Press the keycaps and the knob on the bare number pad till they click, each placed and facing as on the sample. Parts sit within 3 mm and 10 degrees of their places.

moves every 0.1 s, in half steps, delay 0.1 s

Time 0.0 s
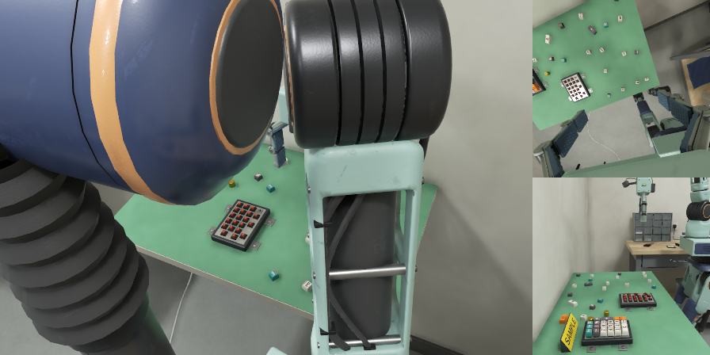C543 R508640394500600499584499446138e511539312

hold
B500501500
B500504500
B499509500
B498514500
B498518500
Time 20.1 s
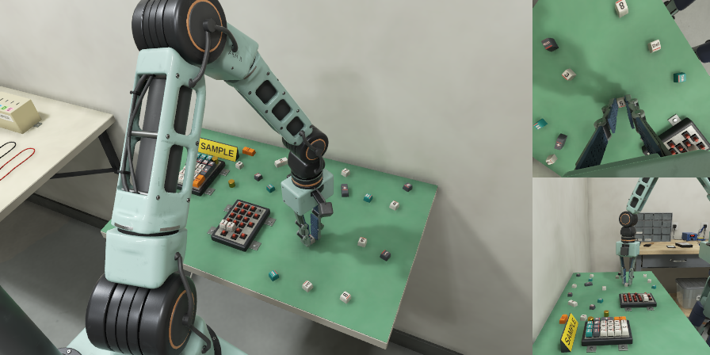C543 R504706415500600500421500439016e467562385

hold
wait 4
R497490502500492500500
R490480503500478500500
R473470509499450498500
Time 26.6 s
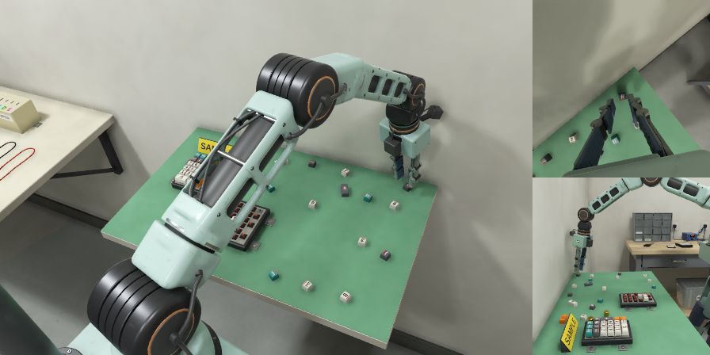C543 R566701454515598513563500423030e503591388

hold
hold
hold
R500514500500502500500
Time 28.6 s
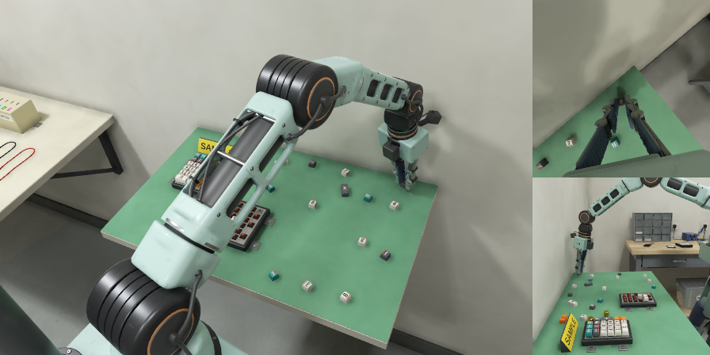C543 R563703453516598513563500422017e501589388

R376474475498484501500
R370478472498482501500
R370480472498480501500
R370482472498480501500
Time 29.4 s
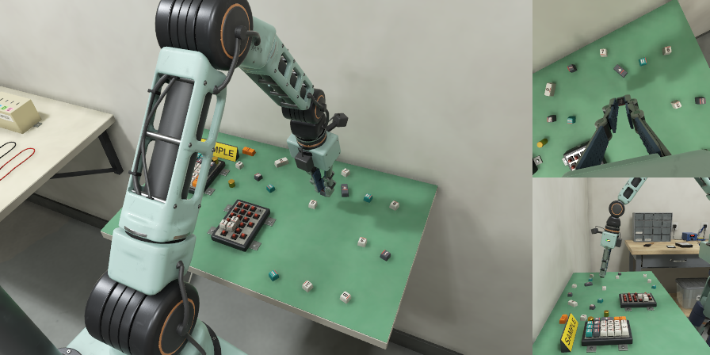C543 R511694441513598517581500442017e474559378

R368498473499482503500
R376504475498484501500
R392508477498488501500
R423514483
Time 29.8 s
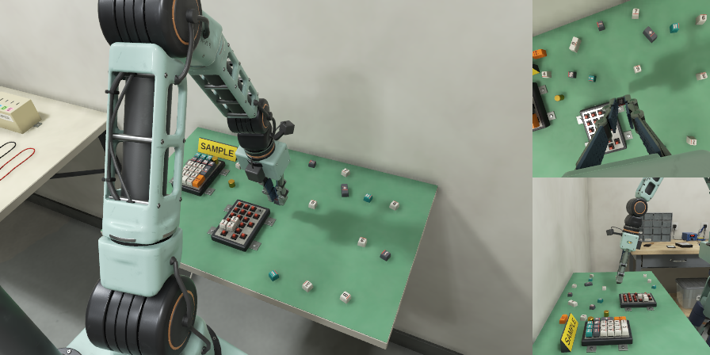C543 R483693435510598519589500454017e461552374

R460516491501496502500
R485512497
hold
hold
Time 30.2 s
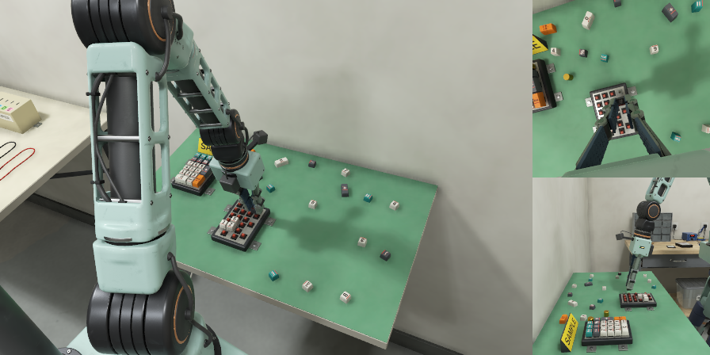C543 R472696432509598519590500457017e455552375

hold
hold
R500510500
R500520500499502498490
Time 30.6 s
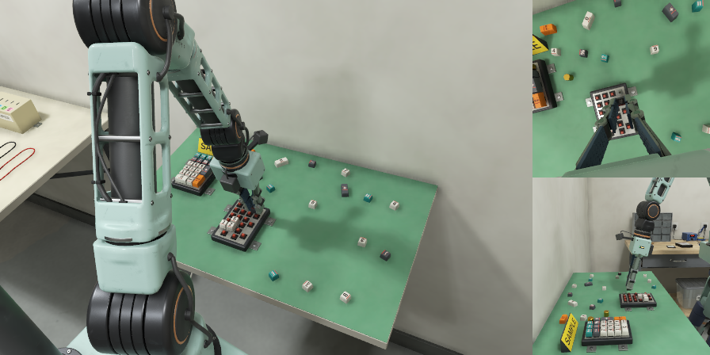C543 R472696433509598519590500457017e455552375

R500522500
R500518500500500500500
R502518499
R500522500
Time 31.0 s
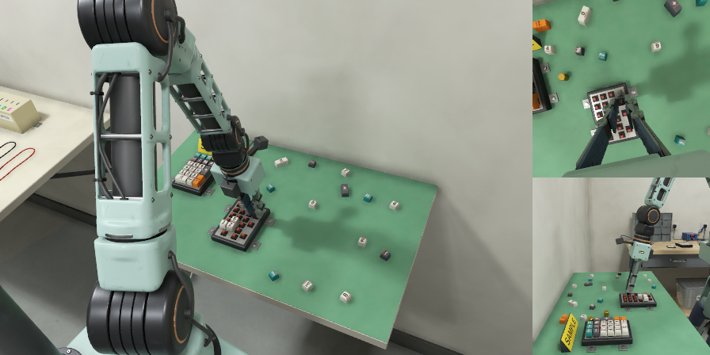C543 R472700432509598519590500456016e455554378

R501526502
R501532502
R501534502
R501530502
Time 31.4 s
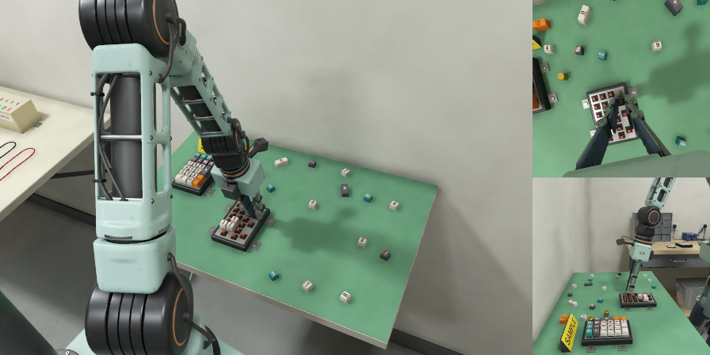C543 R472701432509598520590500456016e455555379

R501516502
R501502502498500501510
R501498502498500501505
hold
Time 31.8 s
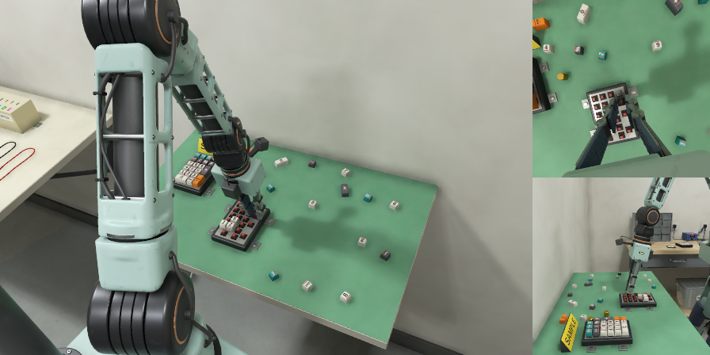C543 R472701433509598518590500456026e456555379

hold
hold
hold
R500488500
R506476503500502500508
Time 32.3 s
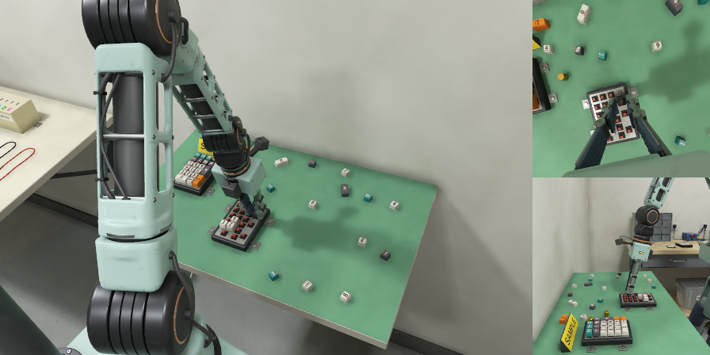C543 R472701433509598519590500457021e456555379

R520476511500504500500
R537482524500506500500
R564490542500512500500
R586494556500516500500
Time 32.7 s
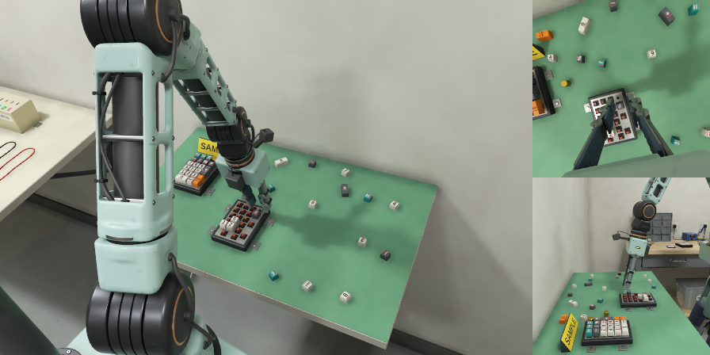C543 R476696435509598518589500454029e457553376

R603500565500520500500
R611504572502522499500
R610508573502522499500
R610510573502522499500
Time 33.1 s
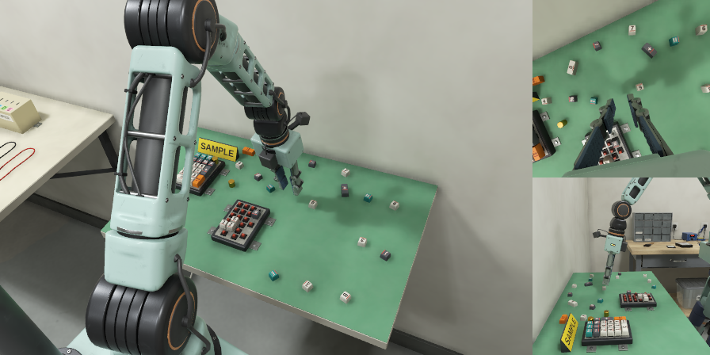C543 R497696449512598517581500442029e467561384

R610514573502520499500
R608514569502520499500
R589514557502516499500
R566514545501512497500
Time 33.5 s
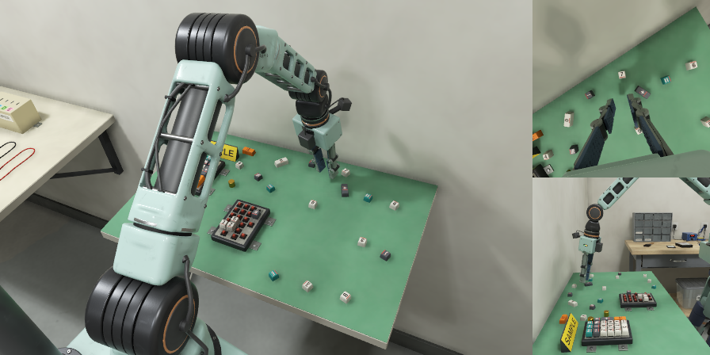C543 R520699464514598514571500430029e477576393

R539512528
R520510514502504499500
hold
R501500502502500499500
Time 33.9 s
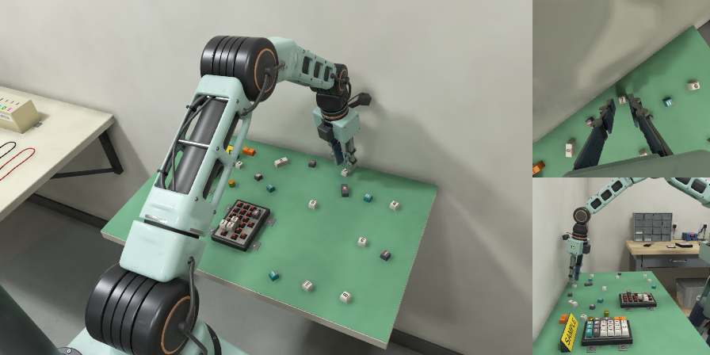C543 R530701471515598513567500426029e482585398

hold
hold
R502516499
R502528499
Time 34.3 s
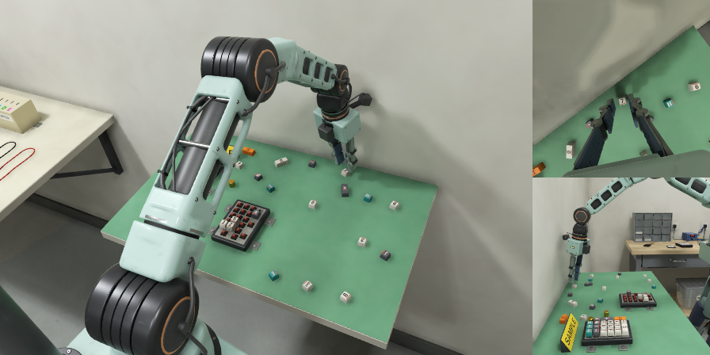C543 R530701471515598514567500426029e482585398

R502528499
R500516500500500500484
R500508500
hold
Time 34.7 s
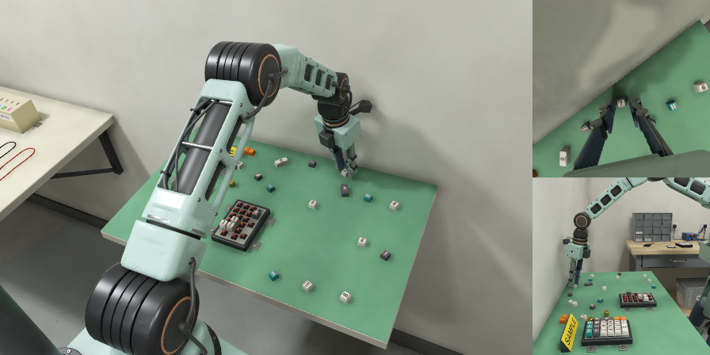C543 R531706471515598514567500426029e483588399

hold
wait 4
R500498500
R496488498
R490478494
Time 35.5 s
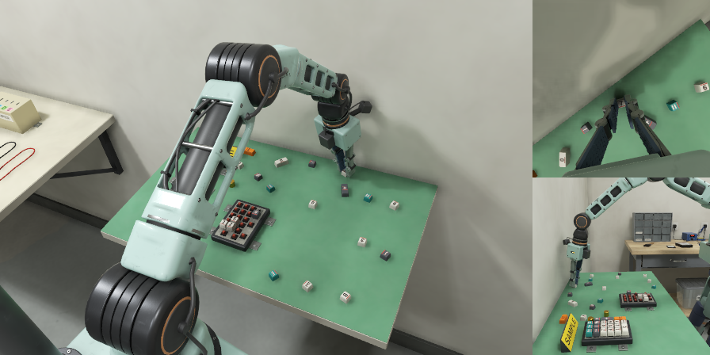C543 R531706471516598514567500426017e483588399

R465472483500496500500
R437472472500494500500
R408472457500488500500
R388474447498484501500
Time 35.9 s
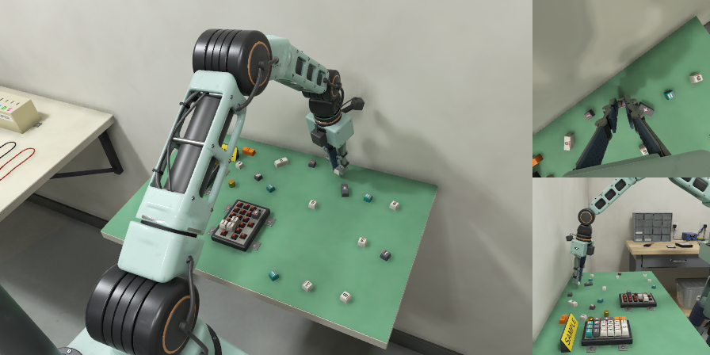C543 R524701468515598515569500427017e478580396

R382476441498480501500
R378478442498478501500
R377480440498478501500
R377484440498478501500
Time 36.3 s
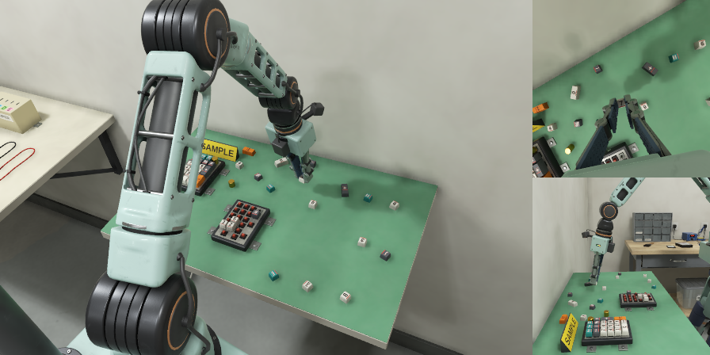C543 R495695454513598518580500439017e463561385

R381492442498480501500
R381496442498480501500
R388502447498484501500
R401508454498488501500
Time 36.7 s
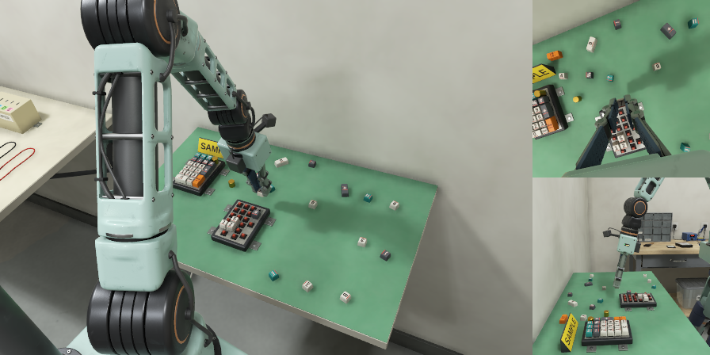C543 R473693443511598519587500451017e453554378

R433514469498492501500
R465516483498496501500
R487512494
hold
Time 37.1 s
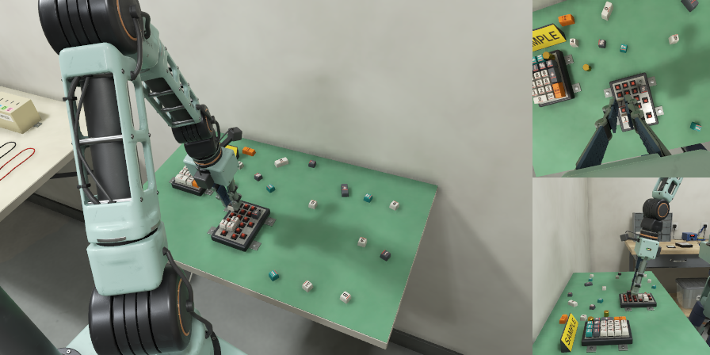C543 R458696435510598519590500456017e445553376

R500500500
hold
R500502500
R500510500
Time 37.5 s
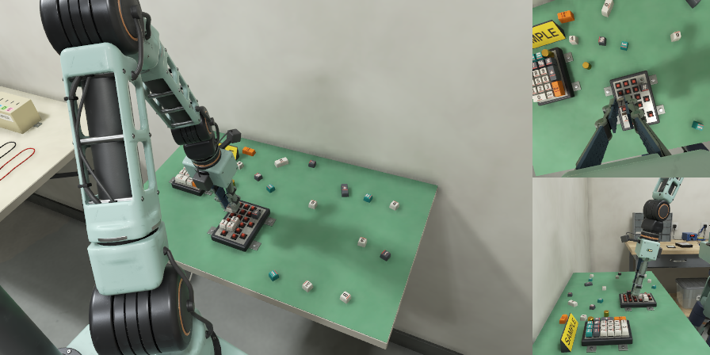C543 R457696435509598519590500456017e445553376

R500518500500500500490
R500520500
R500518500
R500520500
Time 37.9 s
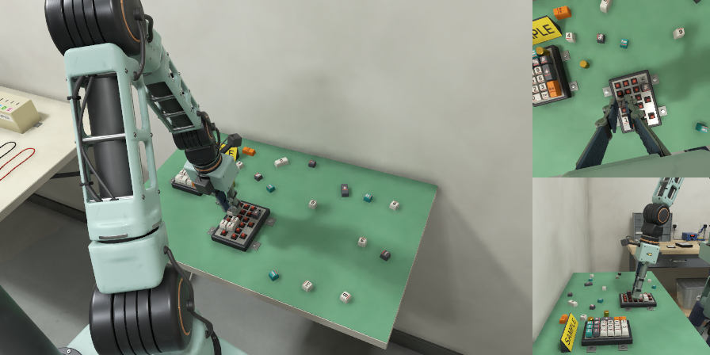C543 R457700435509598519590500456016e445555379

R500522500
R500524500
R500532500
hold
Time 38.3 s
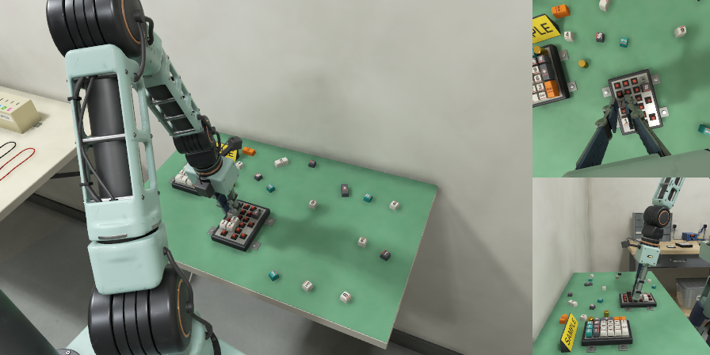C543 R457701435509598520590500456016e445556380

R500528500
R500514500
R500500500498500501510
R500496500498500501505
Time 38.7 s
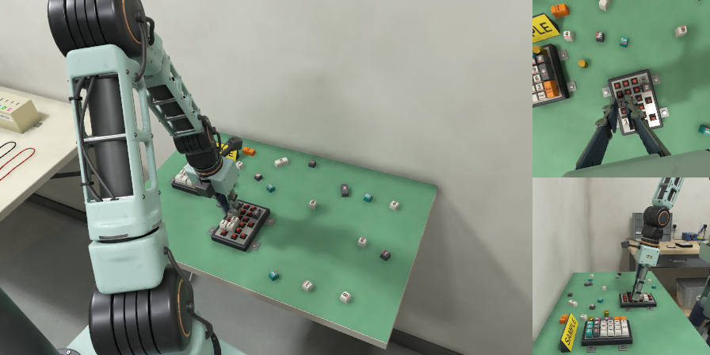C543 R457701435509598519590500456019e445556380

R502496499500500500500
hold
hold
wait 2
R501480502500498500500
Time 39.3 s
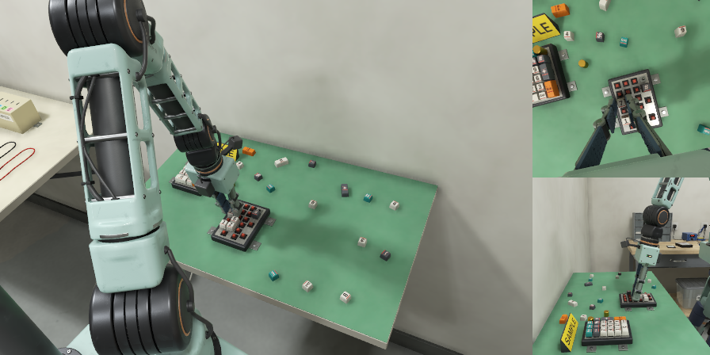C543 R457701435509598519590500456022e445555379

R501462509500492500508
R500464532497476502500
R501480562492456502500
R506498598488430500500
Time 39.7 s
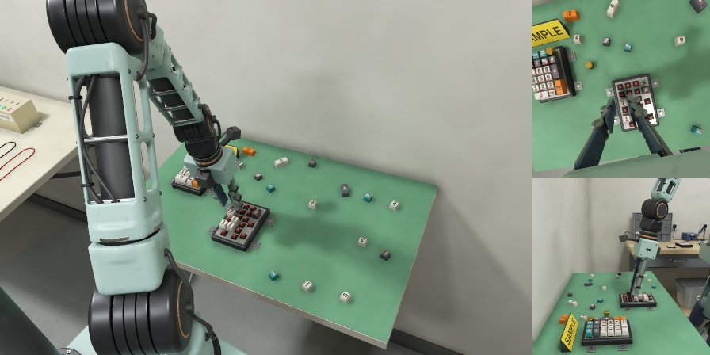C543 R457695438507598519593500464030e448553376

R505506620486410499500
R504514630483402498500
R502518631485402497500
R501522620490410494500
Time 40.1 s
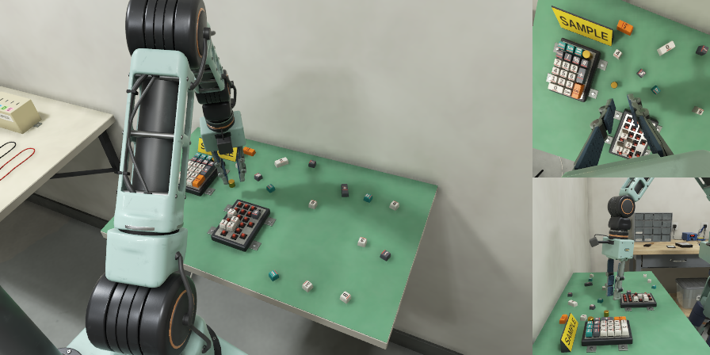C543 R458695462498600508597500525030e464567391

R500522607493422492500
R499522574497448495500
R500518539501474497500
R500508516503490498500
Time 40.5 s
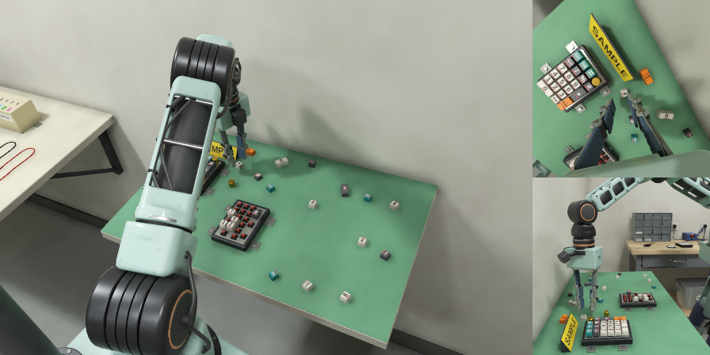C543 R458701484499600499568501573030e466593406

hold
R499500503502500499500
hold
R498502501
R500510500
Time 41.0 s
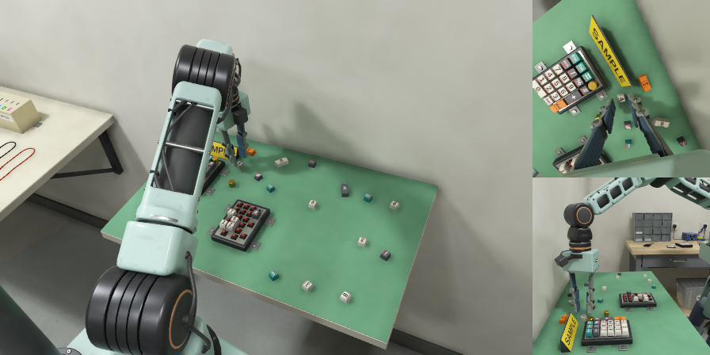C543 R458702486500600500566500575030e466593407

R503520501500498500500
R504520502
R501514502500500500483
hold
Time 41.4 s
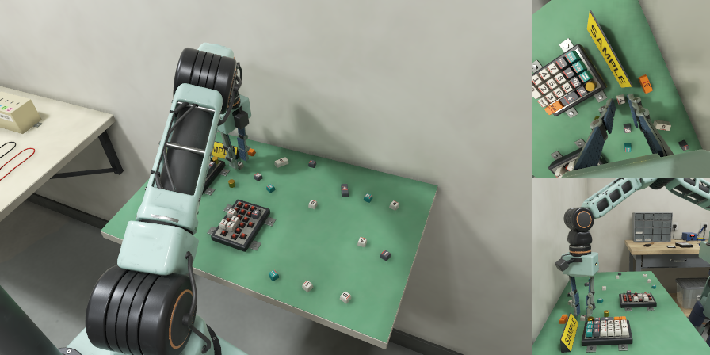C543 R459705486500600500565500576030e466595407

R498502501
hold
hold
hold
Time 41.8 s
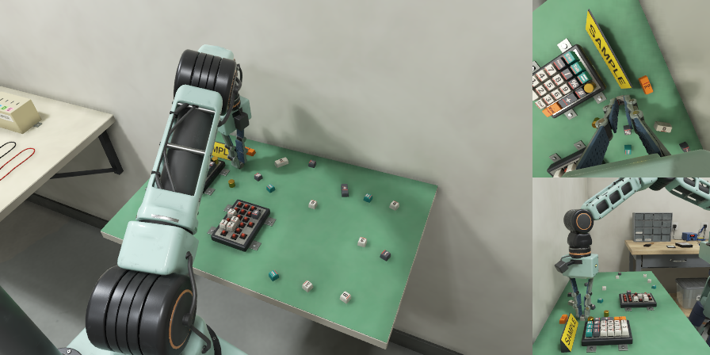C543 R459706486500600500565500576015e466596408

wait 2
R500500500
R500492500
R501482497
R499474487
R497470471500496500500
R496468442500492500500
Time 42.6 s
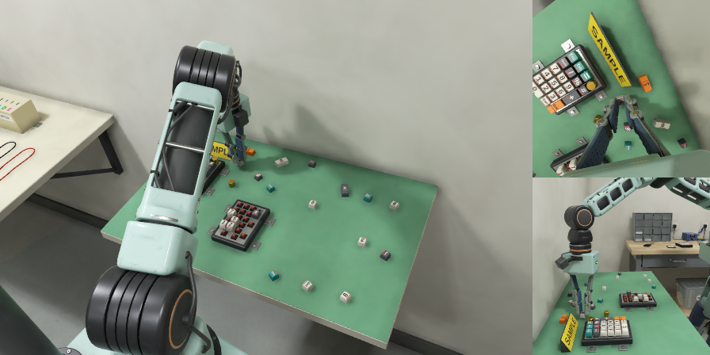C543 R459702485500600500565500576015e466593406

R496466410500488500500
R493468386498484501500e522406434
R492474371498482501500e519408426
R492484368498480501500
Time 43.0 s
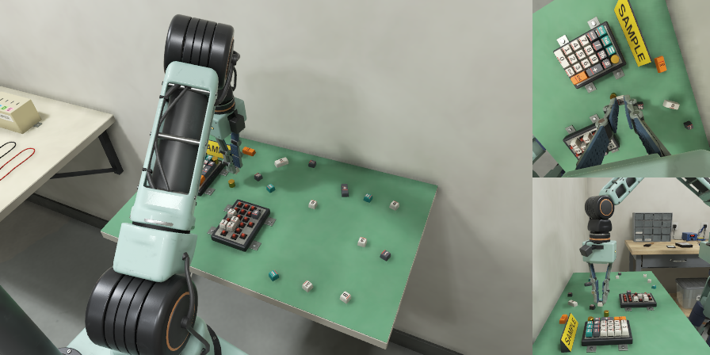C543 R457695467500600501559499581015e469575395

R491492369497480499500
R491502385497484499500
R494510406497488499500
R498512441496492500500
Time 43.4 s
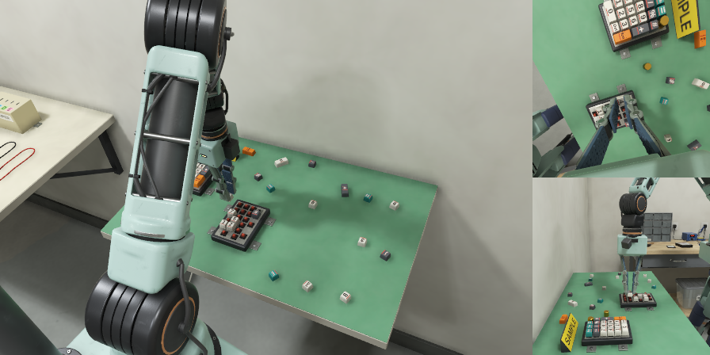C543 R456693440500600501547499588015e470559381

R498512469
R498508489498498501500
hold
hold
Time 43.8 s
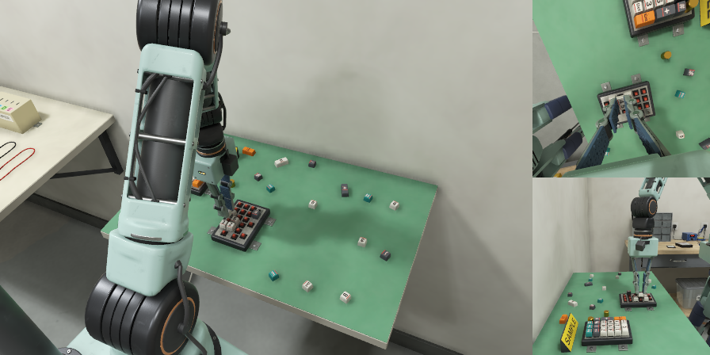C543 R455695431500600500544500590015e469557378

hold
R500510500
R500518500
R500518500
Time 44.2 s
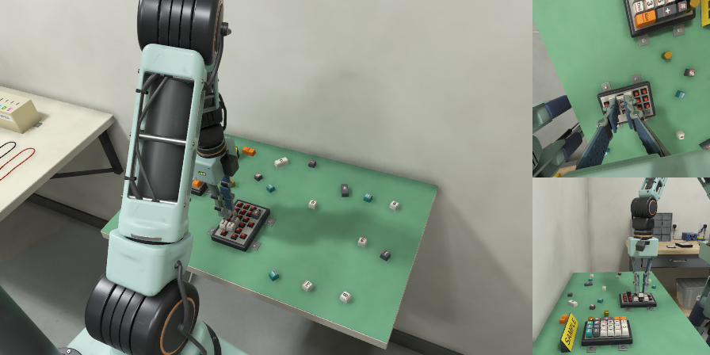C543 R455697431500600500543500590015e470558379

R500514500
R500508500
R500504500500500500506
hold
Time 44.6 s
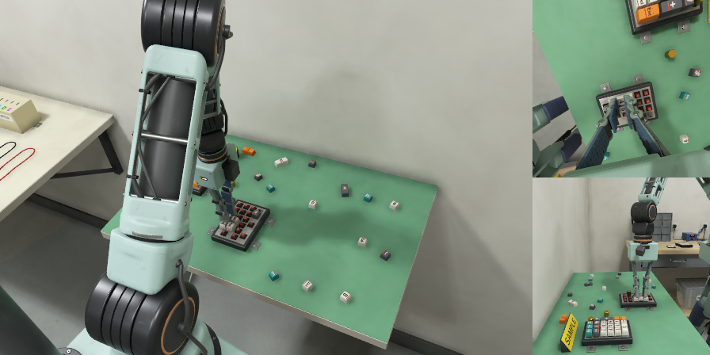C543 R455699431500600500543500590015e470559380

hold
hold
hold
R500496500
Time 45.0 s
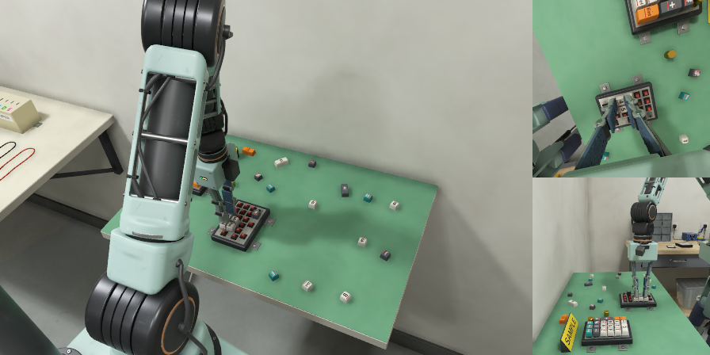C543 R455699431500600500543500590020e470559380

R500492500500500500480
hold
hold
R500500500
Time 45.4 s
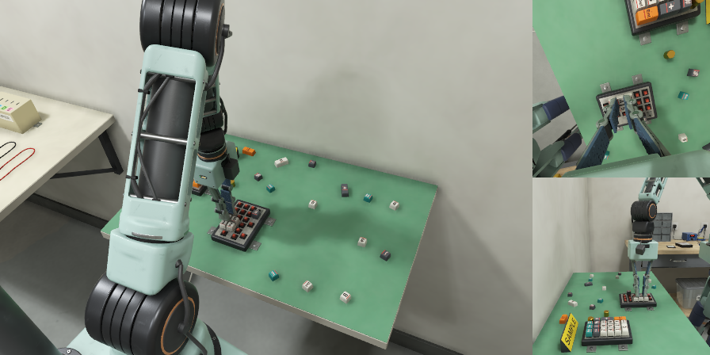C543 R455698431500600500543500590008e470558380

hold
hold
R500502500
R500510500
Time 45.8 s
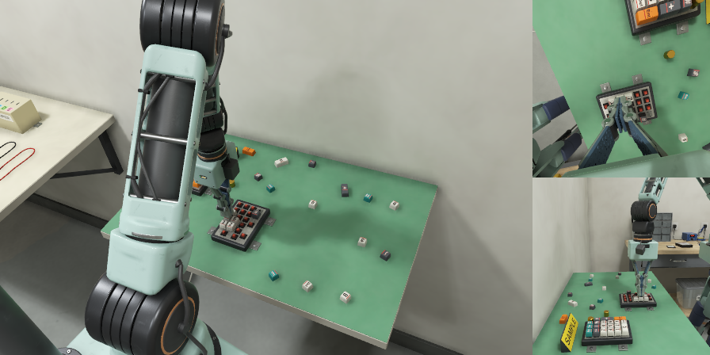C543 R455698431500600500543500590000e470558380

R500520500
R500526500
R500532500
R501534502
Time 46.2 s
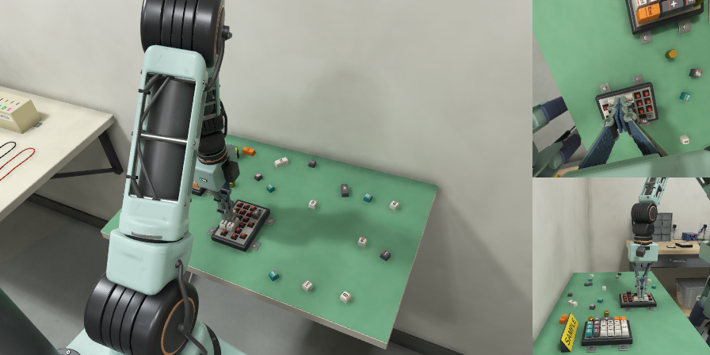C543 R455700431500600501543499590000e469559381

hold
hold
R503512501499500503523
R505490501
